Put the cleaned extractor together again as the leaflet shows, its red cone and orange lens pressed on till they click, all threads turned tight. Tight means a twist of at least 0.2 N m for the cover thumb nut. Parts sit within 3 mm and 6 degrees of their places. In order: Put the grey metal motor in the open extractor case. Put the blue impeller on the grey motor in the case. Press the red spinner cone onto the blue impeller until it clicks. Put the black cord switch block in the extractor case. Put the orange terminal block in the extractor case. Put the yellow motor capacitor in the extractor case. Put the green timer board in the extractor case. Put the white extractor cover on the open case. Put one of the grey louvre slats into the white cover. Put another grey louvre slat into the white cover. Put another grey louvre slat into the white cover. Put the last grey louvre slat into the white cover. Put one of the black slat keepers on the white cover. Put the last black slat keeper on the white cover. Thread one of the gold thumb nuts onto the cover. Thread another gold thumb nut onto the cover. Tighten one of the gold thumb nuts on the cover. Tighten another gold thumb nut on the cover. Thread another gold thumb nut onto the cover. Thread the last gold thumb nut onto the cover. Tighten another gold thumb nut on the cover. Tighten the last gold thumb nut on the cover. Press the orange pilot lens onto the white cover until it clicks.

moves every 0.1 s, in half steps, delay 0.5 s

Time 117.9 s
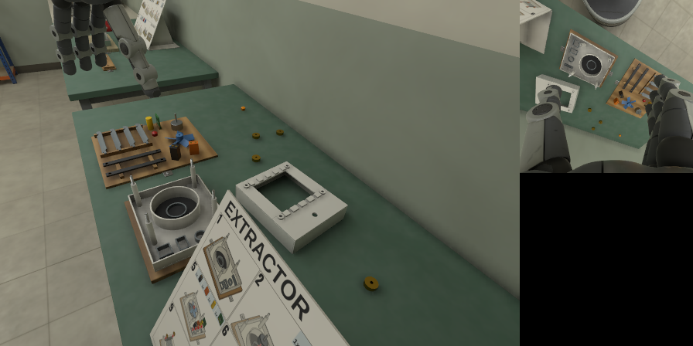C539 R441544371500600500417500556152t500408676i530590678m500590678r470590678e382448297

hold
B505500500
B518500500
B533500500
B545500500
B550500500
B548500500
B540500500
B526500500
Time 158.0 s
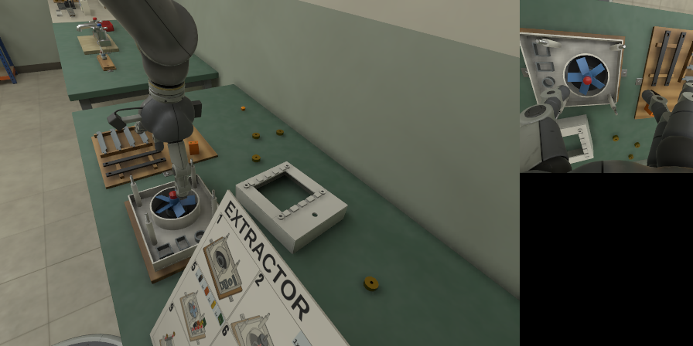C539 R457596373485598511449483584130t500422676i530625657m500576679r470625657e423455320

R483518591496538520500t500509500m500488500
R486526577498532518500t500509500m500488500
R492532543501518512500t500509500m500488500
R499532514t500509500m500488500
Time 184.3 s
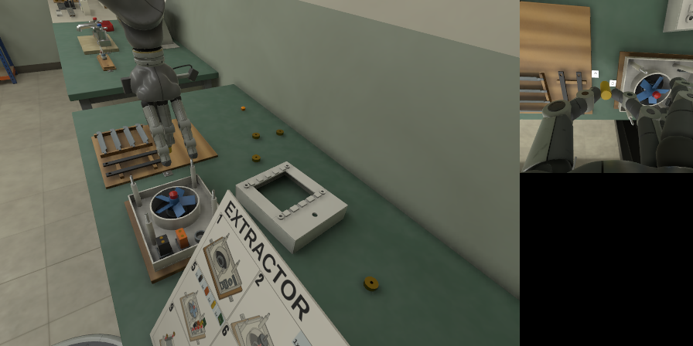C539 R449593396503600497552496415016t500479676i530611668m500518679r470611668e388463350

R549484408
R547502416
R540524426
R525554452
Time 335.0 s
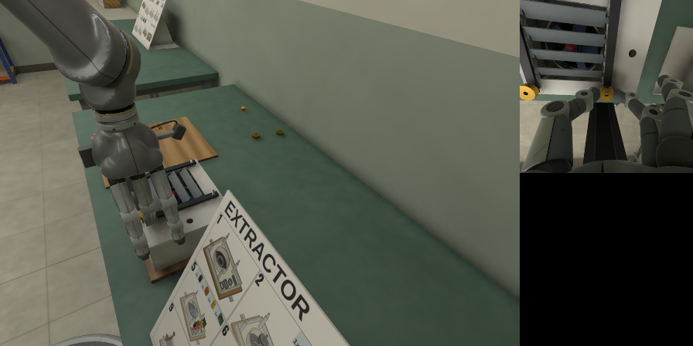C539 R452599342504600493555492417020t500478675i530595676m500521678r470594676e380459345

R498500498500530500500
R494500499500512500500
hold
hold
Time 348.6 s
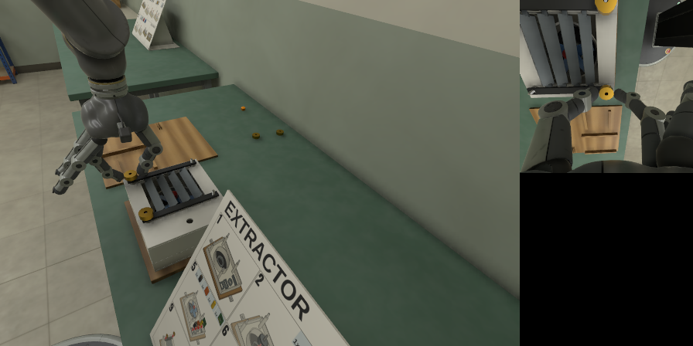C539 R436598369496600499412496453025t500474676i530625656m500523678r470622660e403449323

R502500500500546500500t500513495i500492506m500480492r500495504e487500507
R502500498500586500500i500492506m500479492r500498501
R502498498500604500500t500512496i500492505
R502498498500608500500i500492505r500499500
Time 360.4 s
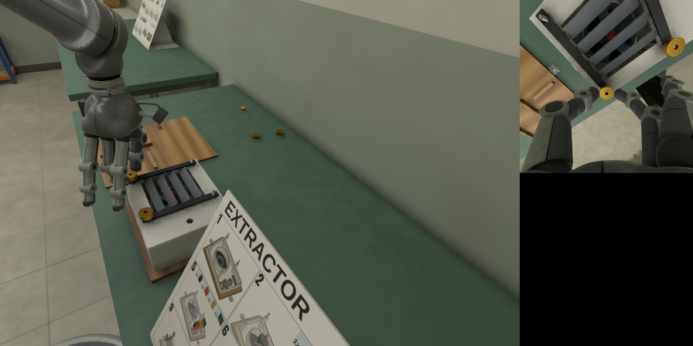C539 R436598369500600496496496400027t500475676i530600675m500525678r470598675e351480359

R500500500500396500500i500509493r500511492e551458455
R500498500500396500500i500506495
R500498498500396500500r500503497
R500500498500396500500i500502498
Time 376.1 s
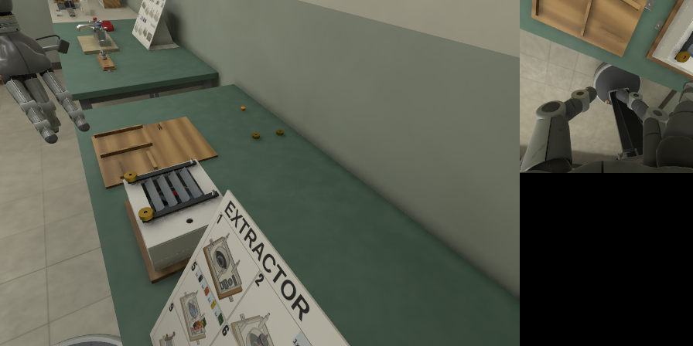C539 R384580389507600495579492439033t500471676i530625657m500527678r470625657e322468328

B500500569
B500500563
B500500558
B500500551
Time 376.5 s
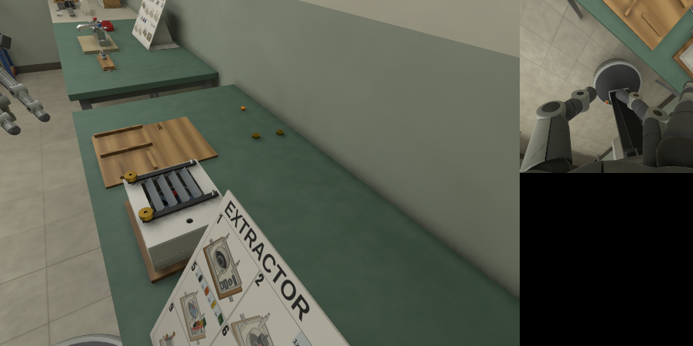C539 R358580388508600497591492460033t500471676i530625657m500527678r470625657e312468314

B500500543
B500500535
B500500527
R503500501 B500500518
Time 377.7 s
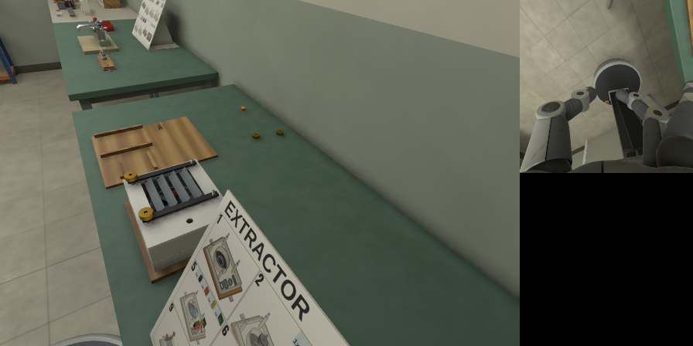C539 R322580377508600500600492495033t500471676i530625657m500527678r470625657e305468289

R501500502 B563500500
B565500500
B565500500
B562500500
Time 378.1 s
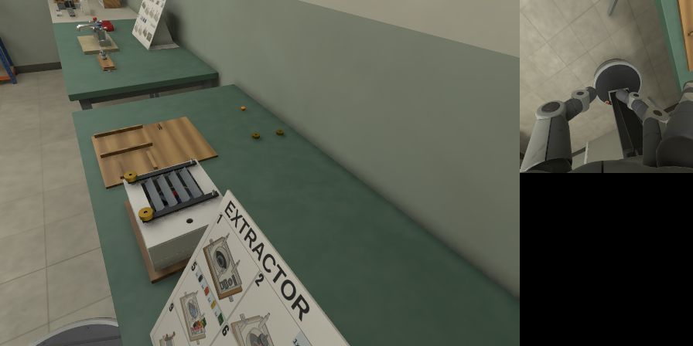C539 R319580394508600500600492494033t500471676i530625657m500527678r470625657e302468303

B557500500
B551500499
B543500499
B533500500
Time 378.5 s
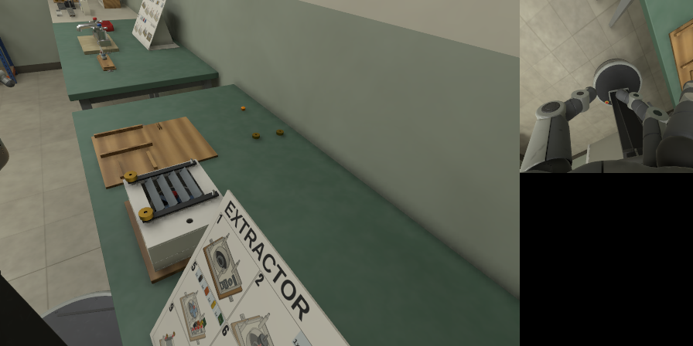C539 R315580422508600500600492495033t500471676i530625657m500527678r470625657e298468330

B522500500
B510500500
B502500497
B499500489
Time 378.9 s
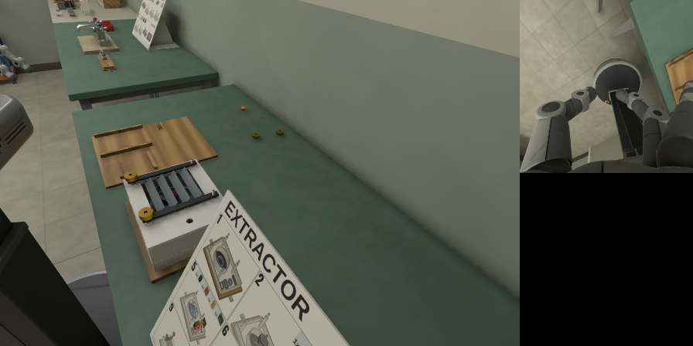C539 R311580446508600499600492494033t500471676i530625657m500527678r470625657e294468356

B499500480
B500500471
R503500501 B500500462
B500500454
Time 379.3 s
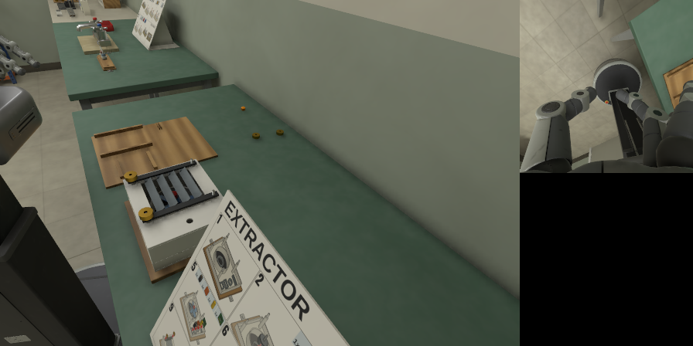C539 R310580454508600499599492494033t500471676i530625657m500527678r470625657e293468366

B500500447
B500500441
B499500435
B500500430
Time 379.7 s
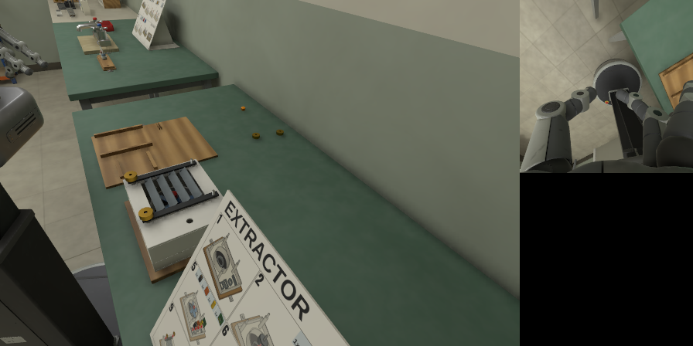C539 R317580457508600499599492487033t500471676i530625657m500527678r470625657e293468369

B500500426
R501500502 B500500423
B500500420
B500500419
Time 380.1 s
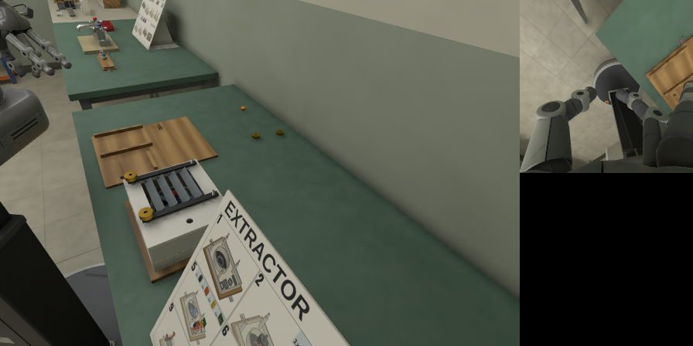C539 R334580463508600498595492471033t500471676i530625657m500527678r470625657e296468380

B500500420
R501500498 B500500421
B500500422
B500500425
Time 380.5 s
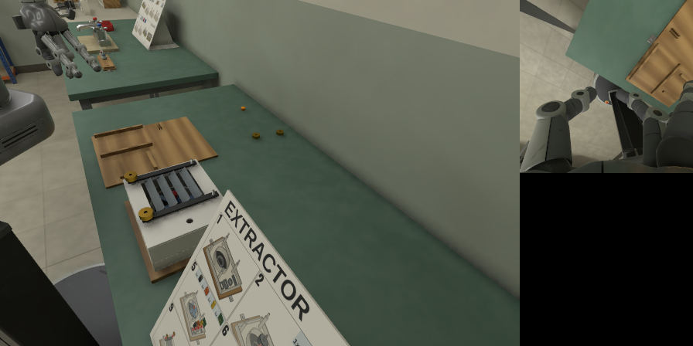C539 R359580466507600496586492450033t500471676i530625657m500527678r470625657e303468394

B500500430
B500500435
B500500440
B500500447
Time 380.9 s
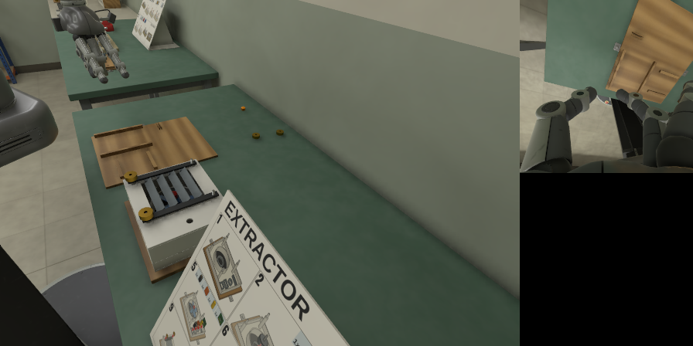C539 R382580464506600494574492433033t500471676i530625657m500527678r470625657e313467407

B500500454
R498500502 B500500462
B500500471
B500500480
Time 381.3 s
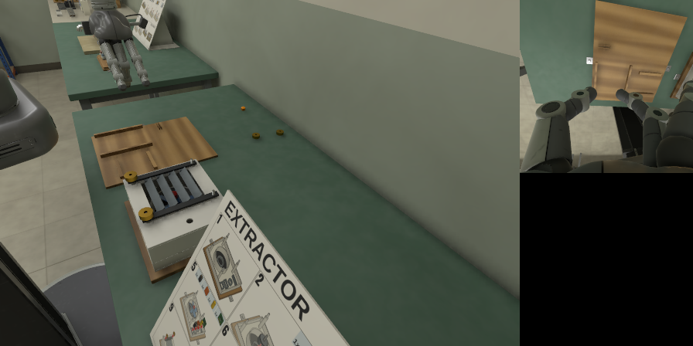C539 R407580455504600493555492417033t500471676i530625657m500527678r470625657e325467416

B500500488
hold
hold
hold
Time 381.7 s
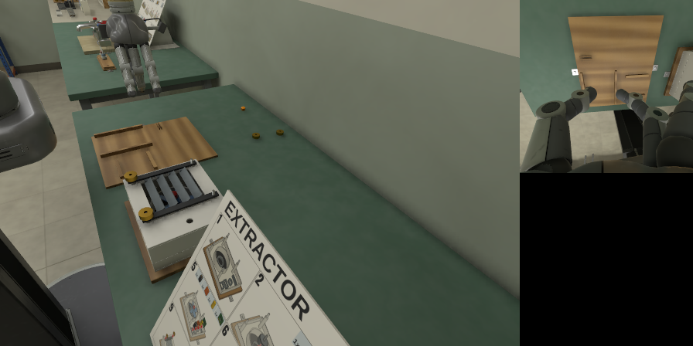C539 R419580448504600493544492410033t500471676i530625657m500527678r470625657e334467420

Rt500498501m500502501 B500500500
Rt500485505m500514504
Rt500463507m500532505
Rt500449503m500551502
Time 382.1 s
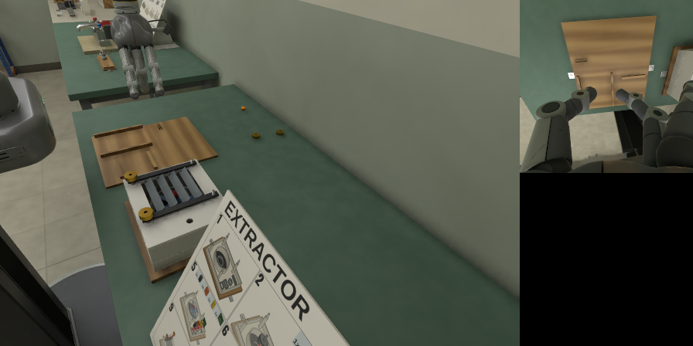C539 R422580447503600493541492409033t500471676i530625657m500527678r470625657e337467422

Rt500449496m500549497
Rt500467494m500534494
hold
Rt500490496m500506498
hold
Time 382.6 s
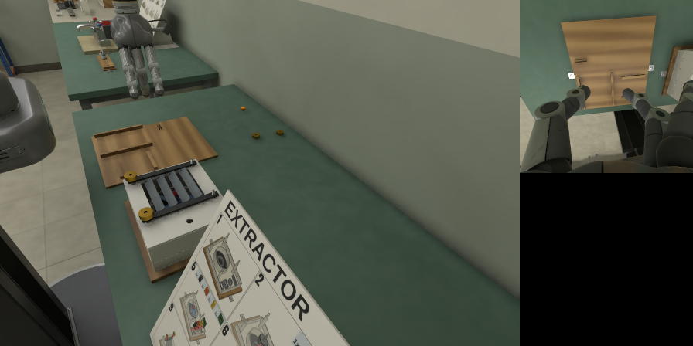C539 R422580447503600493541492409073t500451682i530625657m500548683r470625657e337468422

R506496501500496500500t500503499m500493500
R518488502500486500500t500511499m500488500
R536492504502472500500m500488500
R561512509502454502500t500510499m500489499
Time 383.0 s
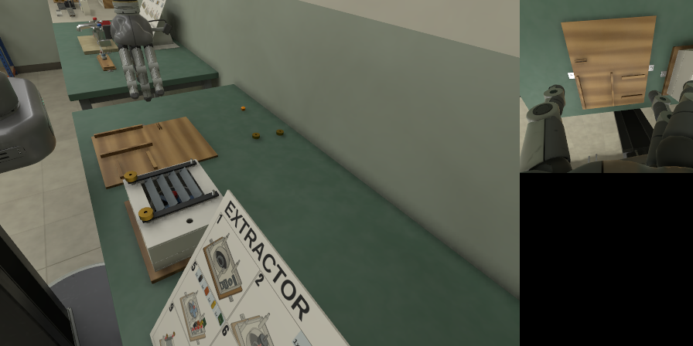C539 R422580447503600493541492409152t500411678i530625657m500589678r470625657e337468422

R579530511502440502500t500508500m500489500e589490529
R585536512502436502500t500508500m500489500e591498529
R583536510502436500500t500507500m500488500e594498523
R583534510504436500500t500507500m500488500e594500519
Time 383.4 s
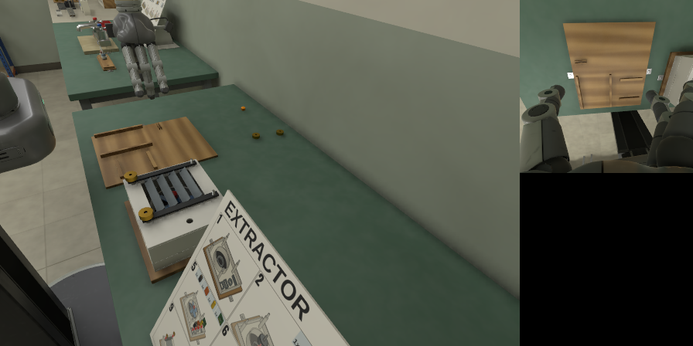C539 R425579447504600493548492413142t500416676i530625657m500581678r470625657e338466421

R583534512504436500500t500507500m500488500
R583536512502436500500t500508500m500488500
R585536512502436500500t500509500m500488500
R589538513502434502500t500509500m500488496
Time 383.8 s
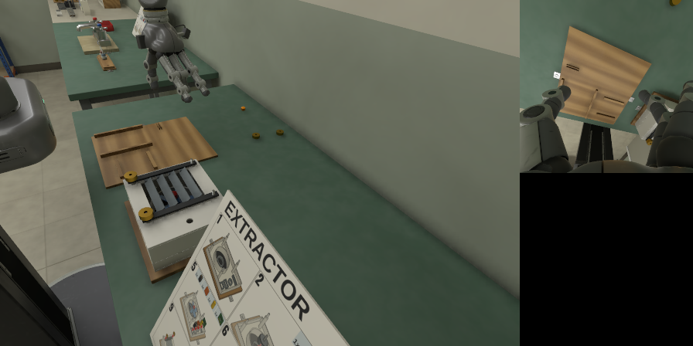C539 R442585449504600495581494442119t500425676i530625657m500568678r470625657e356464426

R593540511502430502500t500509500m500488490
R595542511502428502500t500509500m500487484
R595542513502428502500t500510500m500489486e596546503
R595542513500428500500t500510499m500490491e592552503
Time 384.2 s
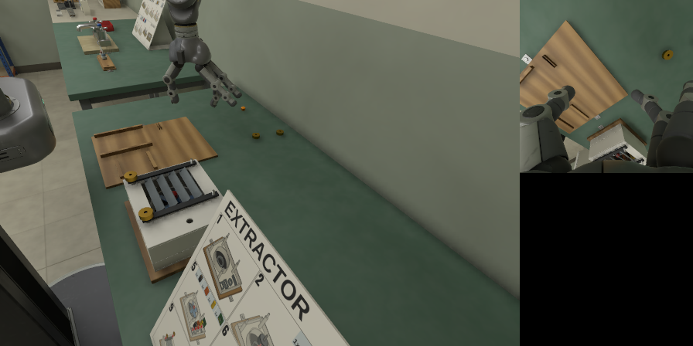C539 R458592452504600498598496482100t500432676i530625657m500555678r470625657e378466430

R595542515500426500500t500511495m500497497e593554495
R589544512502432500500t500512489m500496499e588558492
R575548509502444500500t500512485m500498500
R551548508500460500500t500513486
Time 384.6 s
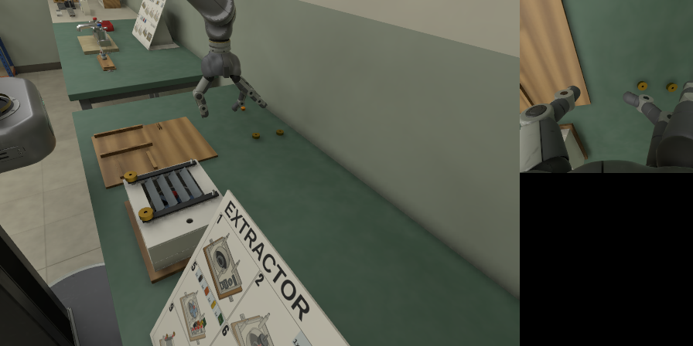C539 R480602455501600500591499541071t500442676i530625657m500537666r470625657e401473432

R524542505500480498500t500510492
R504532500t500501502i500498502m500494498r500499501
R498518500t500494505i500499500m500500499r500500499
R498510500t500499499m500501500
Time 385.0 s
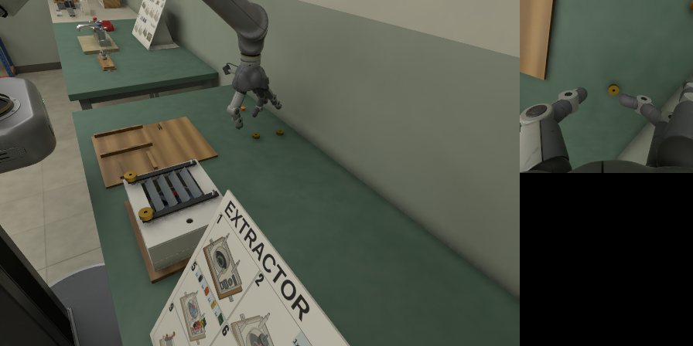C539 R500611458500600500558500581050t500457670i530625657m500530660r470625657e421485432

Rt500502496i500500499r500501499
R500502500t500504496
Rt500503498
Rt500503499i500505496r500504496
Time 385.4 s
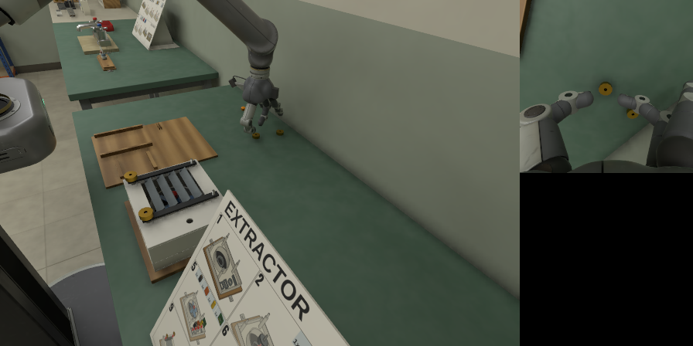C539 R505619458500600500547500588038t500466660i530624657m500527660r470624657e429493432

Rr500503497
hold
R500500500i500504496
hold
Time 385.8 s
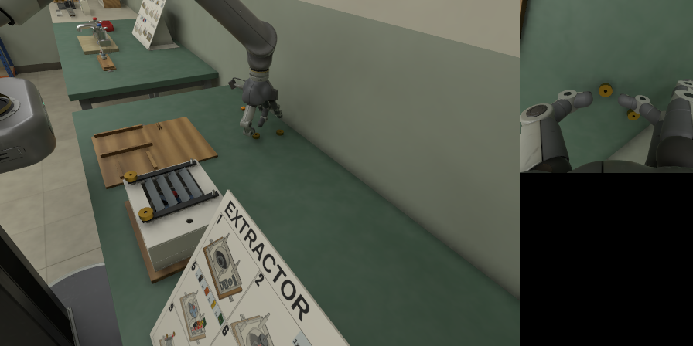C539 R505620458500600500547500588039t500466658i530619662m500529660r470622659e429494432

hold
Ri500504496
R498500500i500503497
hold
hold
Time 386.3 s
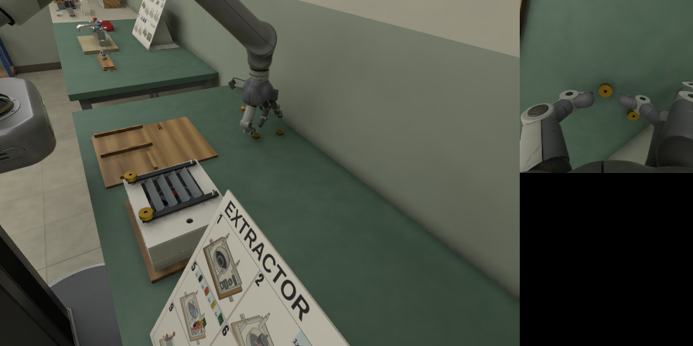C539 R505620458500600500547500588037t500468658i530623659m500529660r470622659e429494432

hold
R500514500i500503497
R500528498
R500536498
R500532500i500503497
R500520500
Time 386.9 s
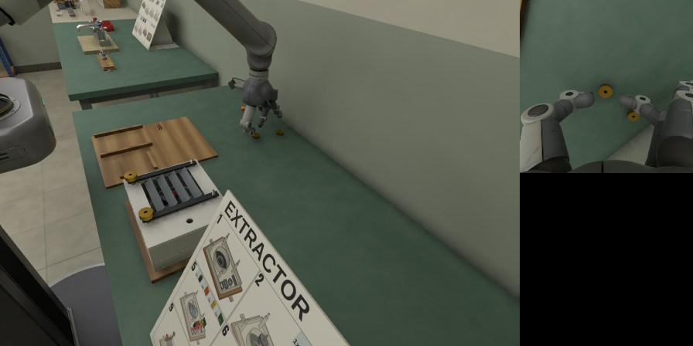C539 R505620459500600500547500588037t500469658i530621661m500529660r470622659e429494432

Ri500503497
Ri500505495
Ri500506494
Rt500504500i500507494m500496500r500502498
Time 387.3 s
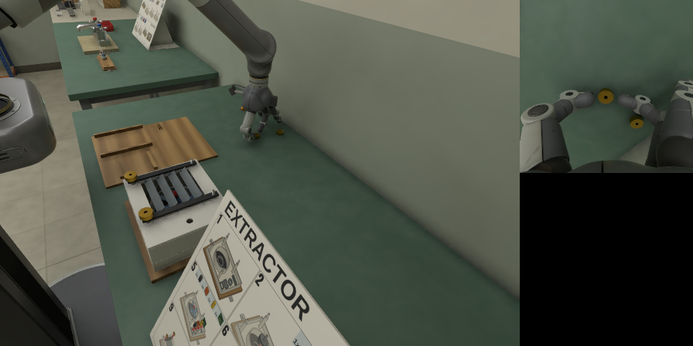C539 R505626458500600500547500588037t500469658i530619662m500529660r470622659e430497433

Rt500505500i500506495m500495500
hold
Rt500504500m500495500r500503497
Rm500495500
Rt500503500m500495500
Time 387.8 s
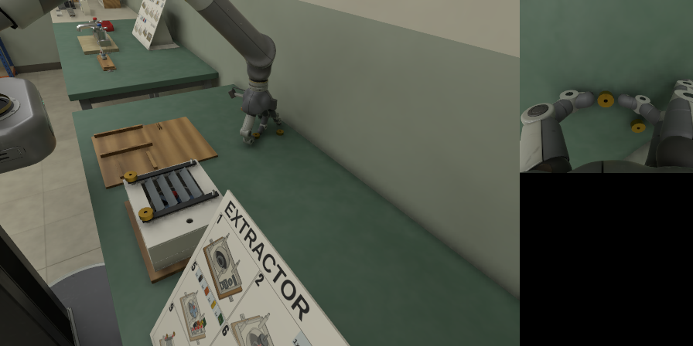C539 R505628458500600500547500588037t500469658i530619662m500529660r470622659e431498433

Rt500503500m500495500
Rt500500499i500499500m500498499r500503497
R500496500t500500499i500496503m500497498r500499500
R500482498i500494505r500497502
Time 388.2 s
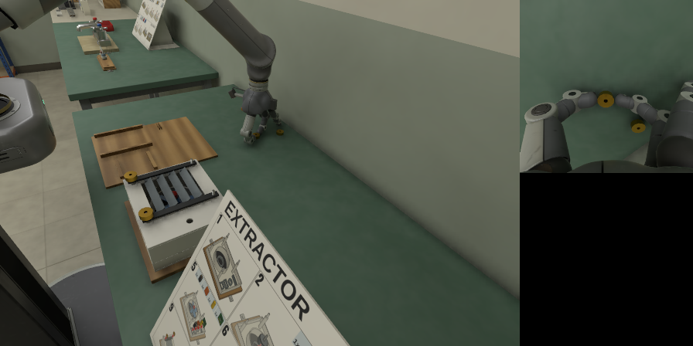C539 R505628458500600500547500588027t500473658i530624657m500524660r470621660e431498433

R497466494500496502500t500503499i500492506m500495498r500497502
R483456474500478502500i500492506m500496499r500499501
R470456448500456500500i500492506r500501499
R462458427500440500500i500493505
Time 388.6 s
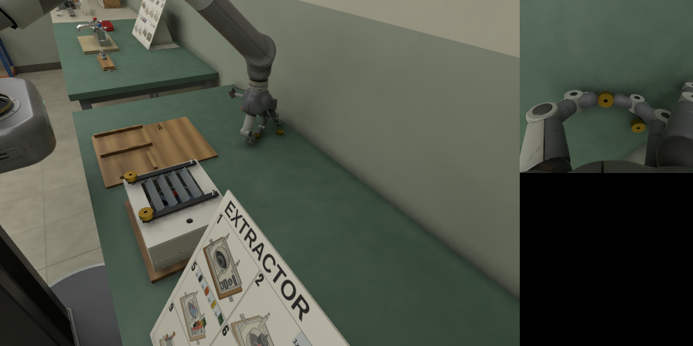C539 R505628458500600500547500588023t500474658i530623658m500521660r470620661e431498433

R455462416500432500500i500493505r500501499e485424442
R452464414500428502500i500494504r500498502
R450464414498428502500i500495503r500496503
R452464412498428500500
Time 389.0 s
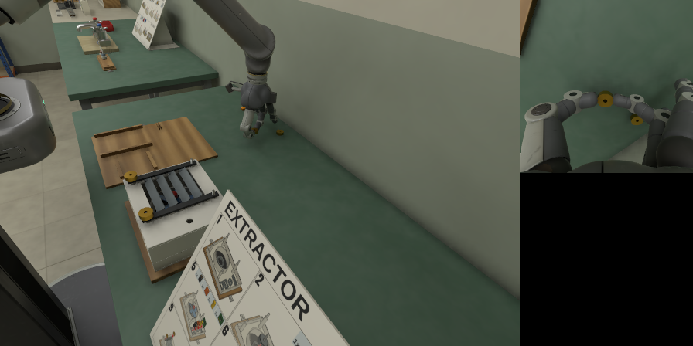C539 R503620454500600500536500593022t500474658i530615664m500520660r470612667e429492430

R452464412498428502500r500499500
R452464412498428502500
R454466414500428502500r500499500
R452464412500428502500r500496502
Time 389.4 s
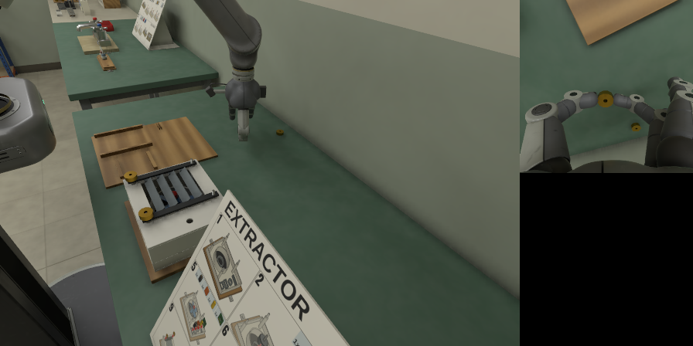C539 R494613439500600501492499600022t500475658i530608669m500520660r470614666e426475417

R452464412498428502500r500495503
R452464412498428502500
R455468418500434502500
R469480442500454502500
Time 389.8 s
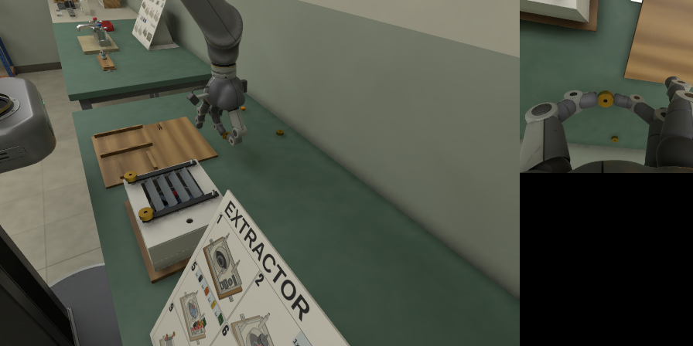C539 R482604417501600500434500576022t500475658i530605671m500520660r470611668e421461400

R482494468498474502500
R490500481498484502500
R492500483500486502500e496496481
R490498481500486502500e500496470
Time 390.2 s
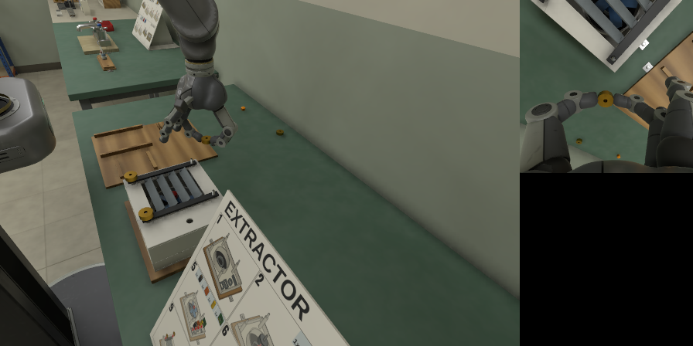C539 R472596398501600500404500530022t500475658i530605671m500520660r470606670e412452383

R488498480500486500500e500496462
R492504485500486500500e502498462
R495516489e515506474
R498526496e524510483
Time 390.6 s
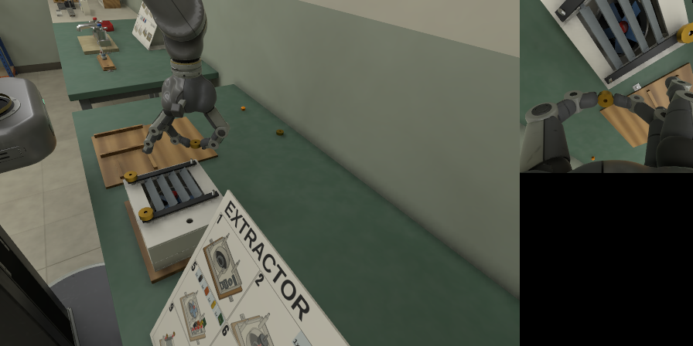C539 R468595391500600500400500509022t500475658i530605671m500520660r470606671e407449377

R500522500500500500500e521508488
R500510500e511504493
R498504500e505502493
Re503502492
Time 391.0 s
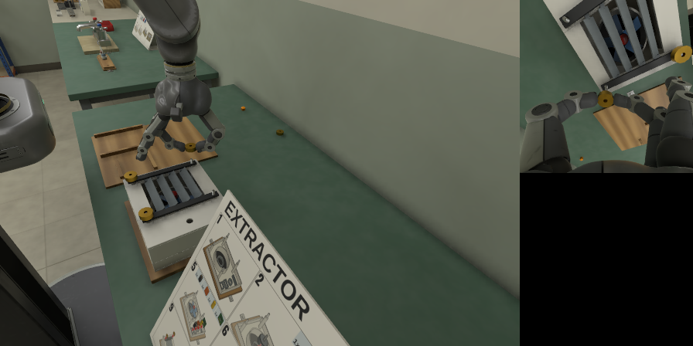C539 R466595387500600500400500499022t500475658i530605671m500520660r470606671e407448369

hold
hold
hold
hold
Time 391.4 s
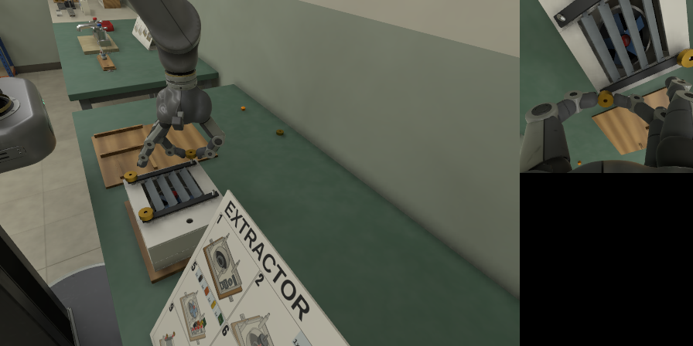C539 R465599387500600500400500498022t500475658i530605671m500520660r470606671e411450366

hold
R500500500
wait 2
R500502502e505502489
R500506504502500500500
hold
R500504502
R498506502e507504491
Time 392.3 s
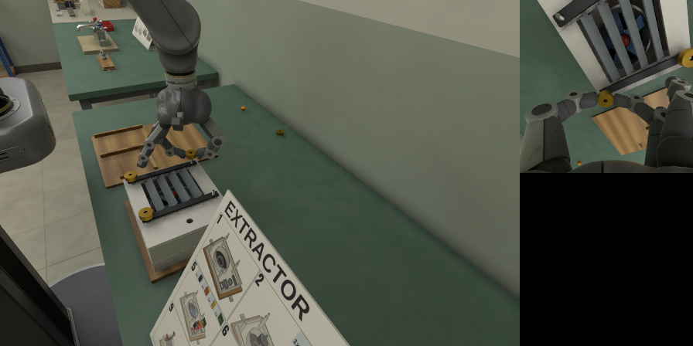C539 R465599387500600500400500498022t500475658i530605671m500520660r470606671e412450365

R498508500e509506491
R500510498
R500508500
R500504500500508500500
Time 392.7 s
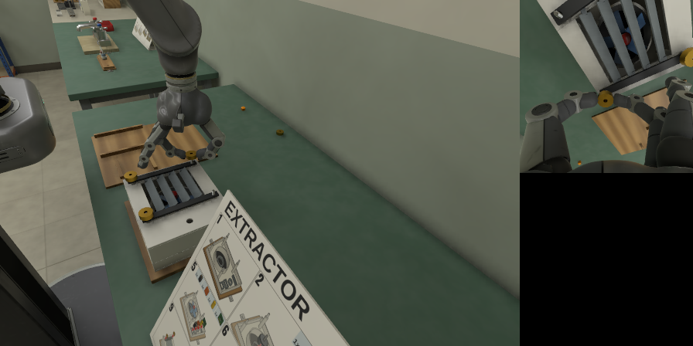C539 R465600387500600501400500498022t500475658i530605671m500520660r470606671e413451364

R500502500500520500500
R500502502500556500500
R500502502500590500500
R500500502500604500500
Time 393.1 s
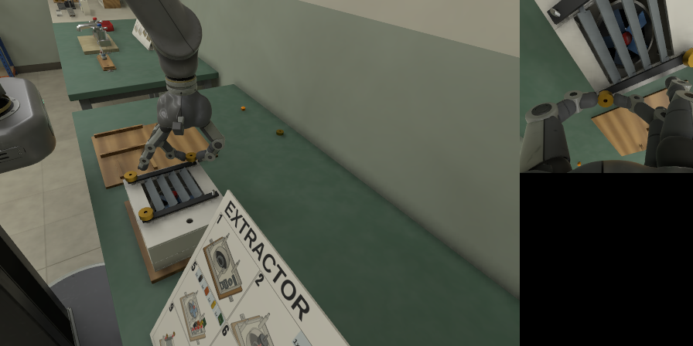C539 R465602387500600501400500498022t500475658i530605671m500520660r470606671e415451363

R502500502500606500500
R502502502500606500500
R502500502500606500500
R502500502500606500500
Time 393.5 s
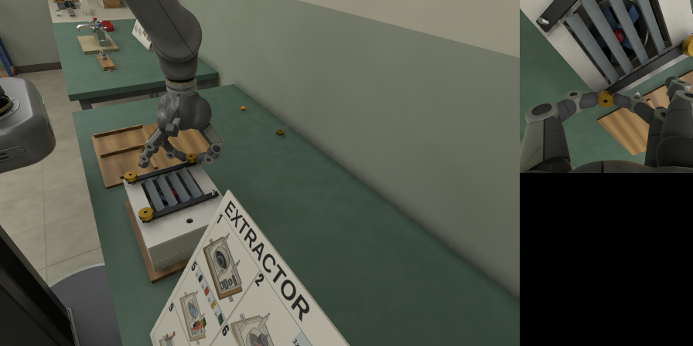C539 R465603387500600501402500520022t500475658i530605671m500520660r470606671e415451364

R502502500500606500500
R502502500500606500500
R502500500500606500500
R502500500500606500500
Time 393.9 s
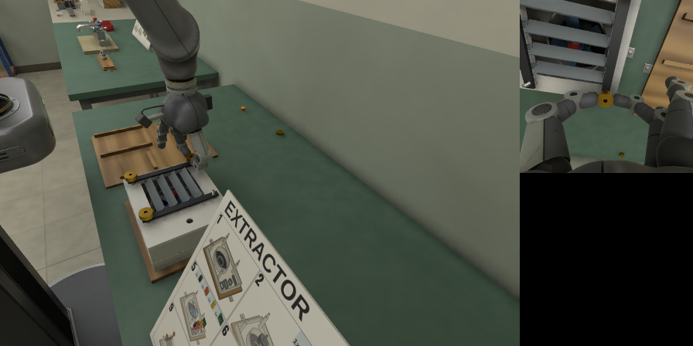C539 R465603388501600501446499584022t500475658i530605671m500520660r470606671e414451369

R502500500500606500500
R502500500500606500500
R502502498500606500500
R502502498500606500500
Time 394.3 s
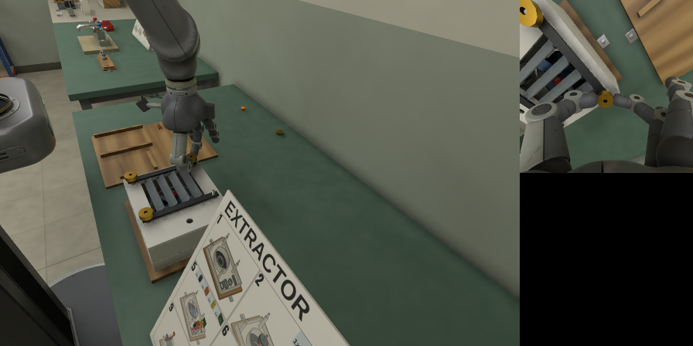C539 R466603388501600501525499597022t500475658i530605671m500520660r470606671e412451375

R500500498500606500500
R500500498500606500500
R500500498500598500500
R500500500500560500500
